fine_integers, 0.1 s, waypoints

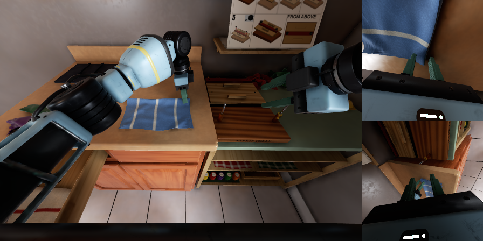R 461 -222 1068, 60 20 -77, -79 1 -61, 37. L 636 -17 925, -5 -15 -99, 100 -3 -4, 32. Base. Head 0 49. Camera 209 0 1258, 66 0 -75, 0 -100 0
46119,-22241,106773,-18261,17146,-4192,3661,63615,-1660,92464,21954,21353,-2074,3241,0,0,0,6,8484

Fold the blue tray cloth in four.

46165,-22256,106808,-18185,17124,-4158,3661,63628,-1668,92487,21919,21306,-2121,3241,-5,4,0,27,8480
